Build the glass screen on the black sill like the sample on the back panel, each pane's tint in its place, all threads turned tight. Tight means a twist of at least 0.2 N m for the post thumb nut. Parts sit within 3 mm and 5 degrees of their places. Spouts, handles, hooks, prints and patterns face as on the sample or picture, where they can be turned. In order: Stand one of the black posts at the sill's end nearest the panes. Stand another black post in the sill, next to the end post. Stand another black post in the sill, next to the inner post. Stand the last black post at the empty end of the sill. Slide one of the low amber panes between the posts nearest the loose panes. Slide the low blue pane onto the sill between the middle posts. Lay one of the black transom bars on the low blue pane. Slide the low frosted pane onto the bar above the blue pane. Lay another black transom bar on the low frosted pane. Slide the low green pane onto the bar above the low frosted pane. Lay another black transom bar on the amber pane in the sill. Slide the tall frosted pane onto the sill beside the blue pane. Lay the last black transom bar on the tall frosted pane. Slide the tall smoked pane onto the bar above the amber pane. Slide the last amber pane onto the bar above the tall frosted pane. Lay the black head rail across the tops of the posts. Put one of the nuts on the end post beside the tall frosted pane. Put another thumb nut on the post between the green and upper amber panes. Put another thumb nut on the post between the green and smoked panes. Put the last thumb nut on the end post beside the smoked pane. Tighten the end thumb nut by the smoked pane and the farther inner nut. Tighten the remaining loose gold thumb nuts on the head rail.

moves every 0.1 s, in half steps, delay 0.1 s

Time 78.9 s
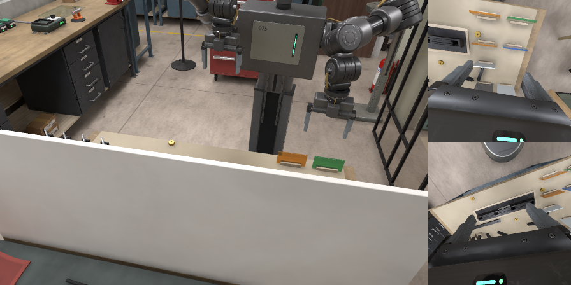C538 R506627514500600500595500470110e464557559 L589653456500600500595500470110e636571495

hold
R500494500 L500494500
R500484500e500484500 L500484500e500484500
R500466500e500466500 L500466500e500466500
R502452501e500452500 L499450502e500452500
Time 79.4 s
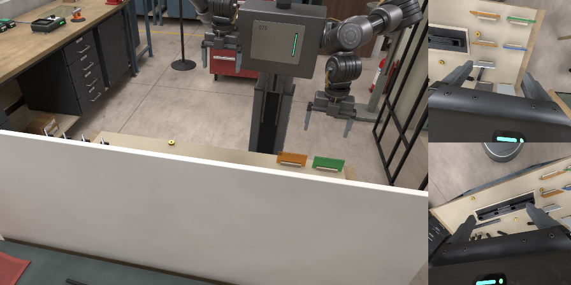C538 R506625514500600500595500470110e464556560 L589651456500600500595500470110e636570496

R500440503e503446502 L500440503e499446502
R500442503e503448502 L500442503e499448502
R500448500e502450501 L500448500e499450502
R500454500e500454500 L500454500e500454500
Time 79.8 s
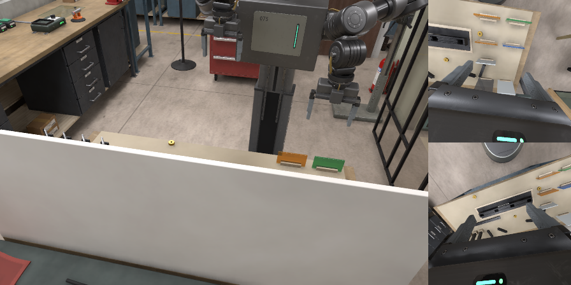C538 R506614514500600500595500470110e464547560 L589641457500600500595500470110e636560496

R500454500e500454500 L501456498e500454500
R500454500e500454500 L500454500e500454500
R500456500e498456499 L500456500e500456500
R500462500e497458498 L499460502e500458497
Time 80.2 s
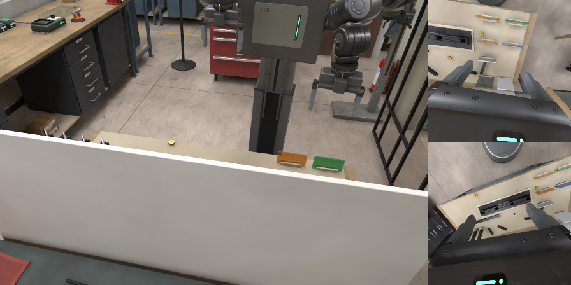C538 R506606514500600500595500470110e465538560 L589632456500600500595500470110e636552496

R500476500e495468496 L500476500e501468496
R500490500e497484498 L500490500
hold
hold
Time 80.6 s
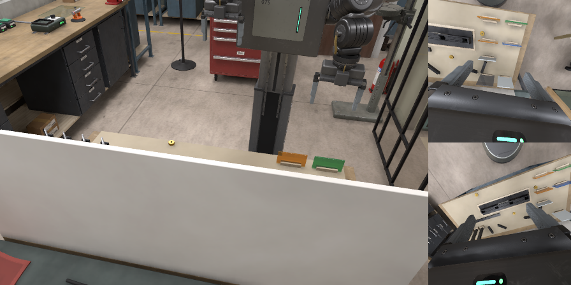C538 R506602514500600500595500470110e464531559 L589628457500600500595500470110e636545495

hold
hold
hold
B500500496
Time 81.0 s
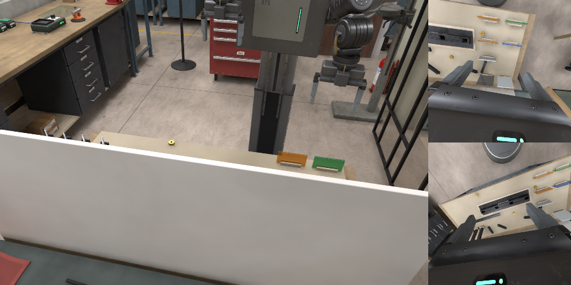C538 R506602514500600500595500470110e464532560 L589628456500600500595500470110e636545496

B500500487
B500500475
R496500502 B500500464
L493498502 B500500455
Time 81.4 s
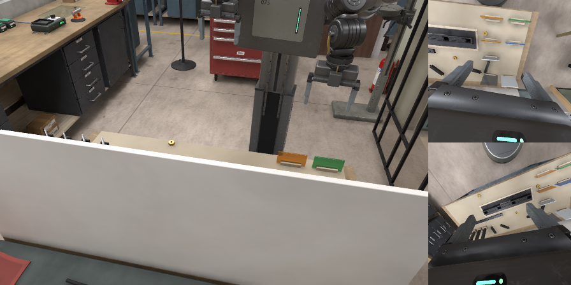C538 R502602517500600500594500465110e462532563 L582628456500600500594500465110e632545494

B500500447
R498498503 B500500439
R499498502 L499498502 B500500432
B501500426
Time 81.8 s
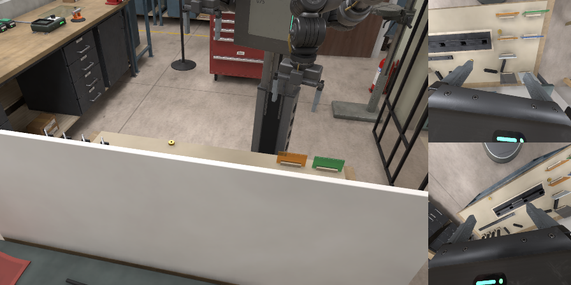C538 R487602531500600500587500451110e456532581 L556628457500600500587500451110e613545487

R499500502 B501500422
R498500503 B500500418
L497500500 B500500416
B500500416
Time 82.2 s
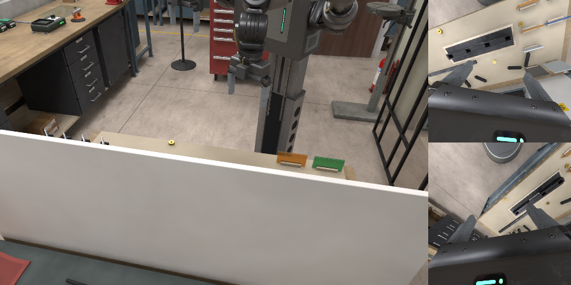C538 R470602553500600500574500432110e451532608 L520628465500600500574500432110e584545481

L500498503 B500500416
B500500419
B501500423
B501500428
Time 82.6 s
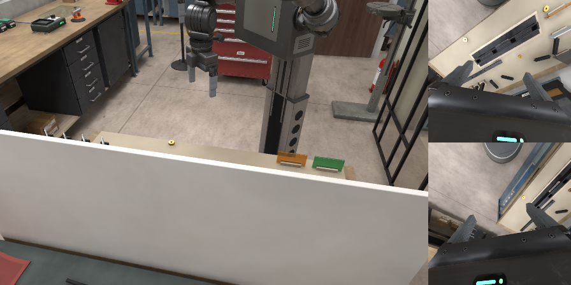C538 R458602580500600500555500417110e453532638 L486628483500600500555500417110e552545483

L501500498 B500500435
B500500442
B500500450
R504498498 L504498498 B500500459
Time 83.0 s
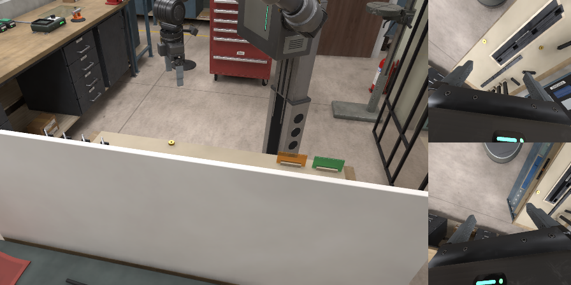C538 R454602602500600500539500408110e460532661 L464628502500600500539500408110e527545490

L504500498 B500500470
R501500496 B500500480
hold
R502500494 L502500494 B504500498
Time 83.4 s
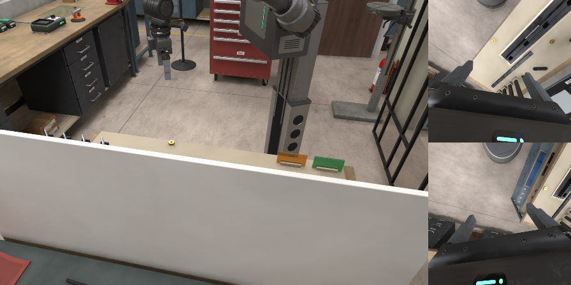C538 R453602612500600500532500405110e465532672 L455628511500600500532500405110e515545495

B514500501
B526500500
B536500500
B545500500
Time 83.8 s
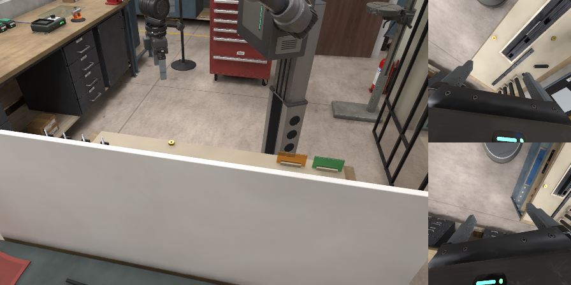C538 R449601609499600500532500405110e461532671 L451627509499600500532500405110e510545494

B554500500
B560500500
B564500500
B565500500
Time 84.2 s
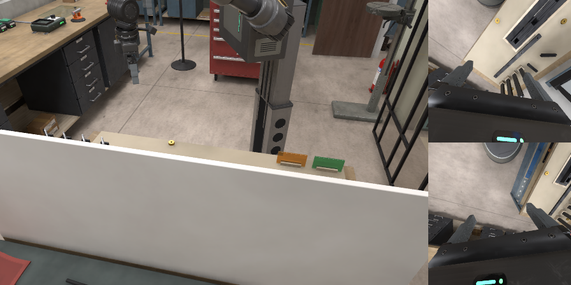C538 R425602602500600500532500405110e441532664 L427628501500600500532500405110e490545487

B563500500
B561500499
B556500499
R502498501 B548500500
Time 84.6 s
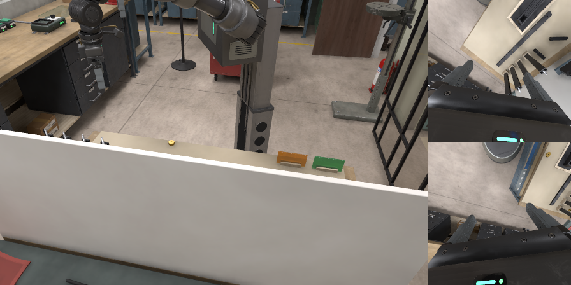C538 R400602594500600500532500405110e415532656 L402628493500600500532500405110e465545479

B540500500
B529500500
B518500500
hold
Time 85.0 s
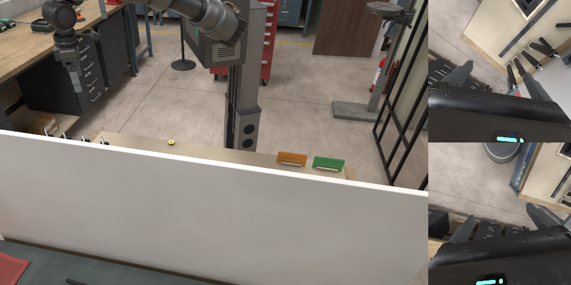C538 R385602589501600500531500405110e399532650 L387628488500600500532500405110e448545473

B501500505
B499500513
B499500523
L501502496 B500500531
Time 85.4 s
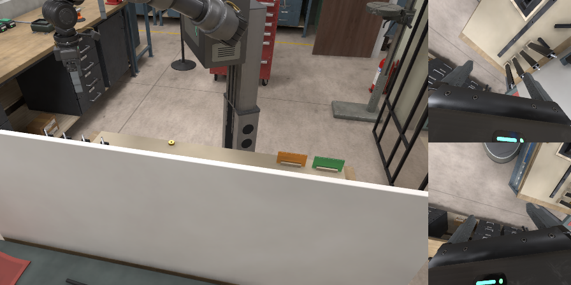C538 R386601587500600500534500406110e397532648 L390627486500600500534500406110e448545472

B500500539
R499502494 B500500546
R502500497 B500500554
B500500560
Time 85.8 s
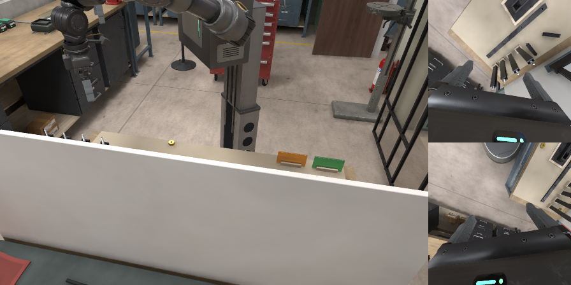C538 R386602572500600500544500410110e391532636 L403628472500600500545500410110e462545466

L504498501 B500500567
B500500570
R500500497 L502500497 B500500576
B500500581
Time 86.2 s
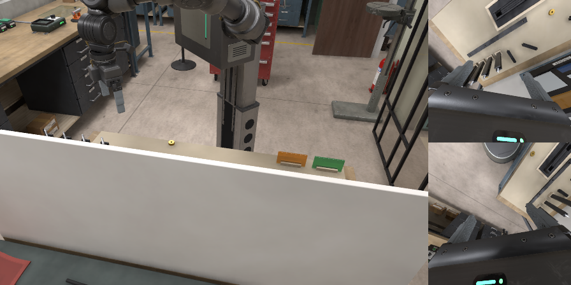C538 R393602549500600500561500421110e385532613 L428628454500600500561500421110e486545460

B500500583
R504498501 B500500585
B500500587
B500500586
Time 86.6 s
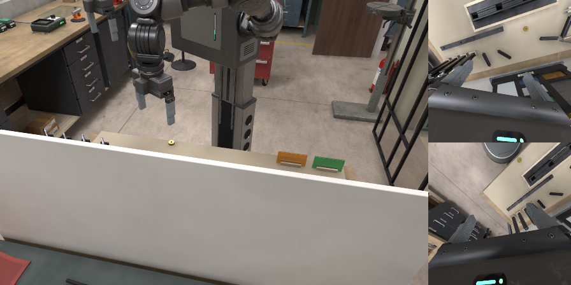C538 R407602522500600500578500438110e383532583 L464628439500600500578500438110e518545458

B500500586
B500500586
B500500583
B500500579
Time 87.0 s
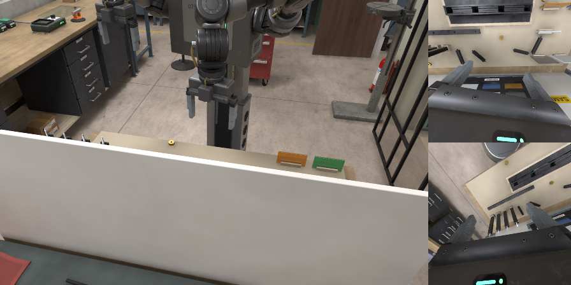C538 R427602499500600500591500459110e389532553 L503628433500600500591500459110e551545465

B500500576
B500500571
B500500566
B500500560
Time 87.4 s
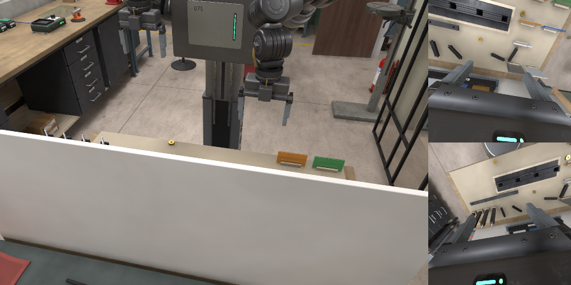C538 R449602484500600500598500480110e401532528 L537628436500600500598500480110e578545478

B500500554
L497500500 B500500546
R496500502 B500500538
B500500531
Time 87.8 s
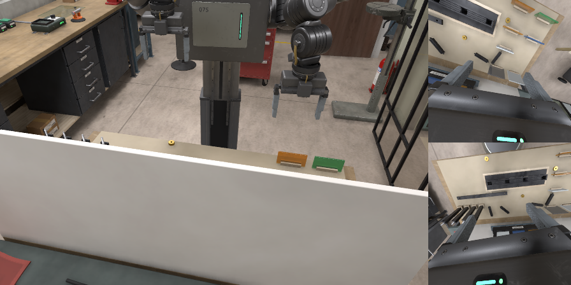C538 R466602477500600500600500495110e412532511 L560628442500600500600500495110e595545490

B500500522
L496498499 B500500513
R497500500 L496498499 B500500505
hold
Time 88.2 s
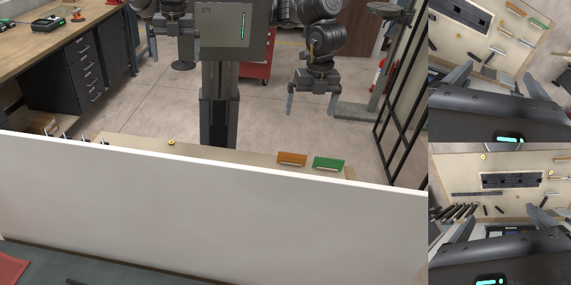C538 R472602475500600500600500500110e418532505 L568628445500600500600500500110e601545496

L497500500
hold
hold
hold
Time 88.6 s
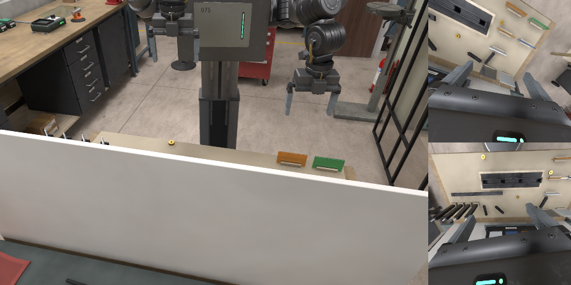C538 R471602474500600500600500500110e418532505 L568628445500600500600500500110e601545496

L510504513500512500460
L520508526500526500460
L537514547500548500460
L551520565500564500460
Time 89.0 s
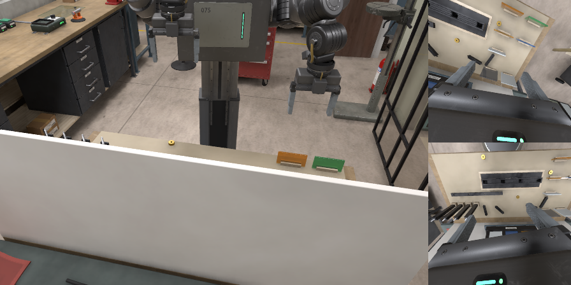C538 R471602474500600500600500500110e417532505 L570629448500600500599500489093e604545498

L563524579500578500464e582494548
L568526586500584500500e584494555
L568528586502586501500e585506556
L568528586502588501500e591524556
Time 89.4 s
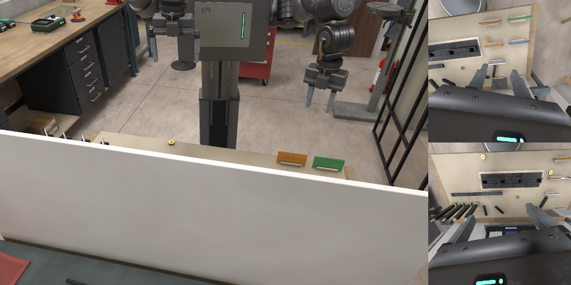C538 R472602475500600500600500500110e417532505 L582633462500600499582500442050e618544506

L568528586500590500500e589530559
L568528586501588498500
L564526580501582498500
L557524573501574498500
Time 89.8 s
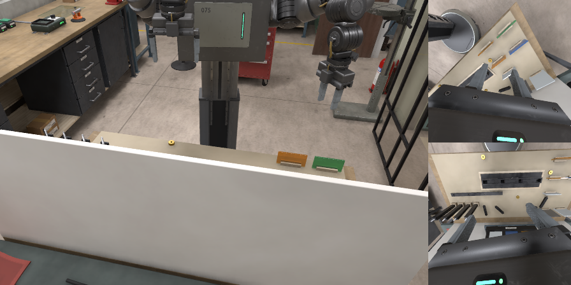C538 R471602474500600500600500500110e417532505 L594639478500600500536500407050e635549517

L543518556500558500500
L529512538500540500500
L515506519501520498500
L505502506501508498500
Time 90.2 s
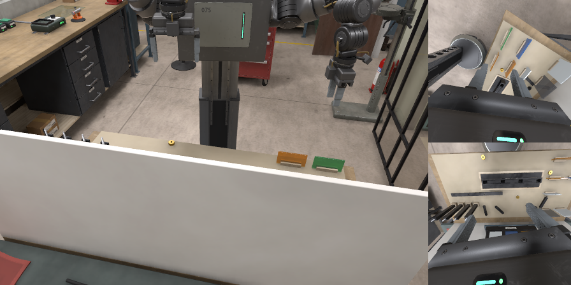C538 R472601475500600500600500500110e417532505 L602642489500600500502500400050e645554527

hold
hold
hold
B500500503
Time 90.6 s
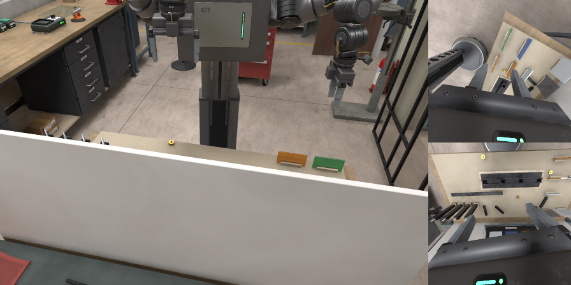C538 R471602474500600500600500500110e417532505 L602642489500600500500500400050e646554527

B500500511
B500500517
B500500514
hold
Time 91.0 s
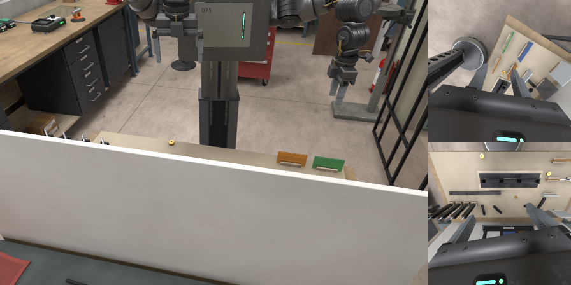C538 R475602473500600500600500503110e420532503 L606642492500600500503500400050e647554531

hold
hold
hold
hold
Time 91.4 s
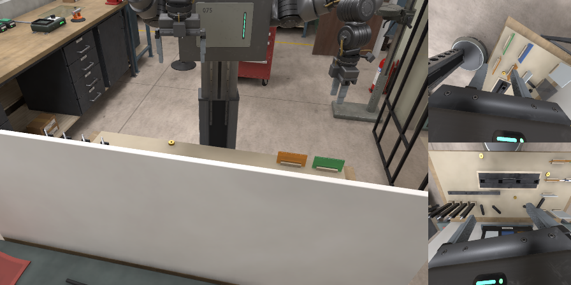C538 R476602473500600500600500504110e421532502 L606642492500600500504500400050e648554532

hold
hold
hold
hold
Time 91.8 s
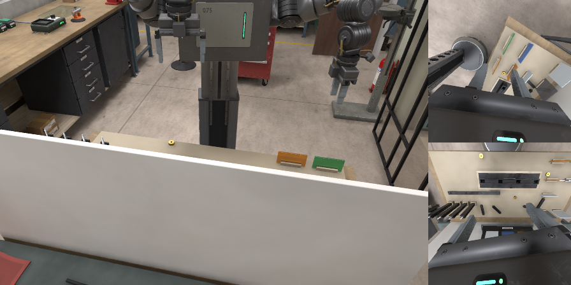C538 R476602473500600500600500504110e421532502 L606642492500600500504500400050e648554532

hold
R487508495500492500460e492496507
R473520489500484500460e483492512
R452534480500470500460e471488521
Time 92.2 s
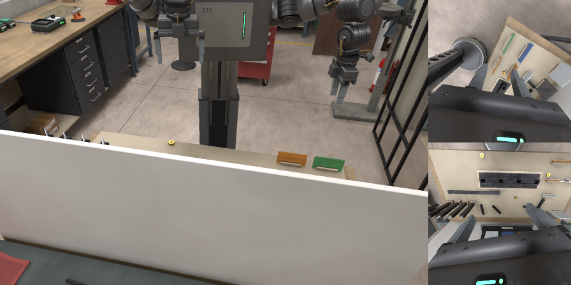C538 R474602473500600500600500507110e420532502 L606642492500600500504500400050e648554532

R434546471500460500500e466488524
R420556466500452500460e459502516
R413560462500448500464e452520503
R411562461500446500500
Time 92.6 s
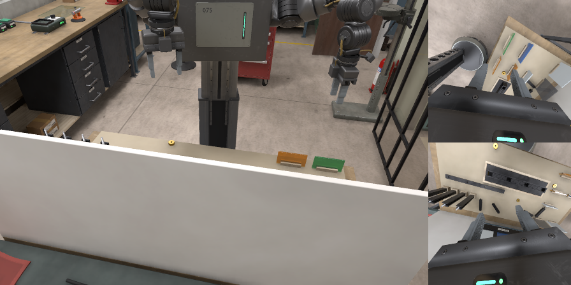C538 R462611467500600500595500533060e414530506 L606642492500600500504500400050e648554532

R410564460500446500500
R411564461500446500500
R411562461498446499500
R416560462497446500500
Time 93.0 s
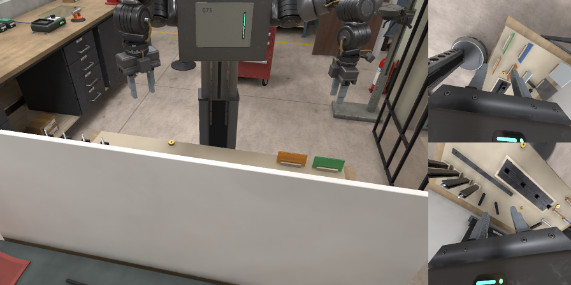C538 R445624460500600501577499564046e405537504 L606642492500600500504500400050e648554532

R414562461497444500500e457552490
R413562462499444502500e461554488
R411562461500446500500e461558488
R417558463500450500500e469552488
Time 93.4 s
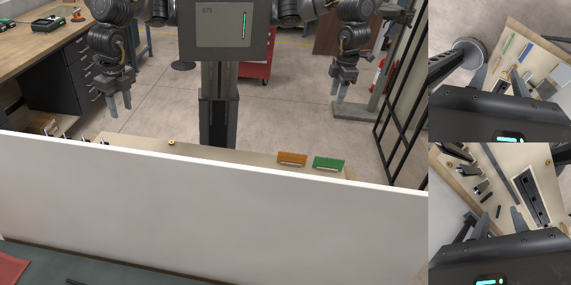C538 R428635453500600500549500587046e396547503 L606642492500600500504500400050e648554532

R426554468499454502500e473552489
R443540476499464502500
R462526483499474502500
R481512492
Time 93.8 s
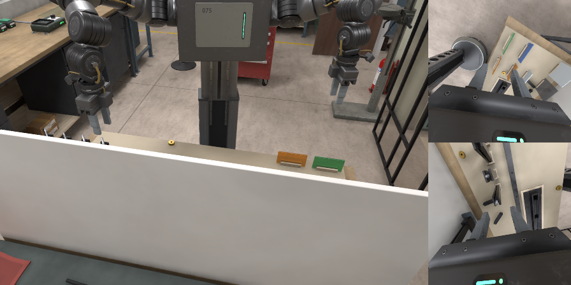C538 R415645447500600500524499597046e391556501 L606642492500600500504500400050e648554532

hold
R500500500
R500500500500498500500
hold
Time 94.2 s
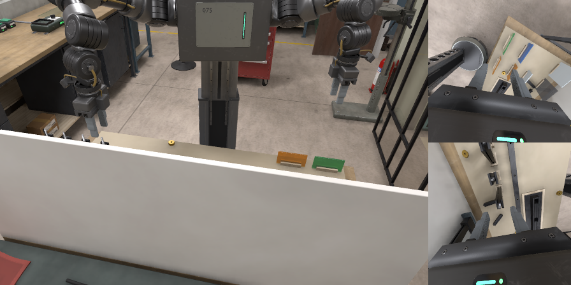C538 R414646446500600500520500598046e391557500 L606642492500600500504500400050e648554532

R500500500500500500500
R502508501
R502522501e488528496
R500540500
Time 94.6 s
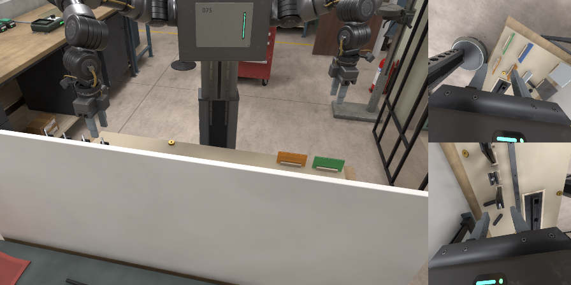C538 R414647446500600500520500598046e391557500 L606642492500600500504500400050e648554532

R498556499
R498566499
R499570502e487554490
R502566501
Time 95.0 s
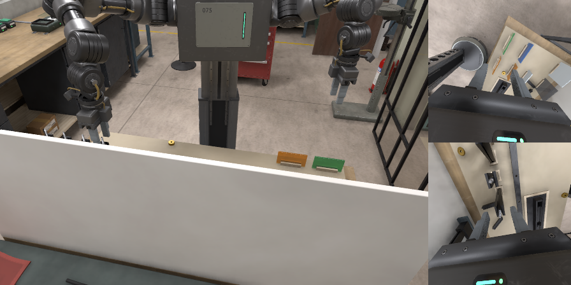C538 R413658446500600500520500598046e389565498 L606642492500600500504500400050e648554532

R499560502
R500550500
R500538500
R502524501
